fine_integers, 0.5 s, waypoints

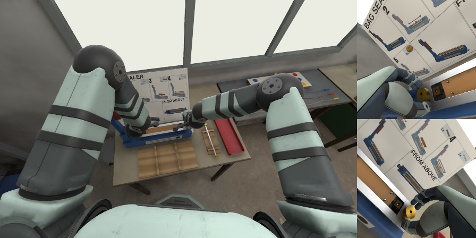R 522 -9 107, -1 1 -100, 98 22 -1, 32, tips 12 18 104, 20 62 105, 5 63 105, -8 34 55. L 457 237 107, -1 0 -100, -77 -64 1, 33, tips 13 -16 104, 20 -62 105, 5 -63 105, -8 -33 55. Base. Head 4 57. Camera 125 4 757, 54 4 -84, 7 -100 0
52167,-924,10672,-19577,-24379,-60,3217,1242,1753,10447,1997,6207,10543,542,6253,10539,-814,3378,5507,45658,23652,10702,28424,-13270,-165,3333,1254,-1618,10429,2012,-6170,10508,529,-6251,10523,-849,-3344,5497,0,0,0,693,9939

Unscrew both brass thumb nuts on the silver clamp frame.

52335,-668,10555,-24801,-19119,-86,1853,1320,2384,10411,2001,5340,10550,541,5404,10545,-813,3380,5527,45751,23883,10594,24640,-19498,-45,532,1254,-2485,10409,1977,-5218,10506,529,-5251,10539,-849,-3341,5534,-1,-1,-1,688,9935
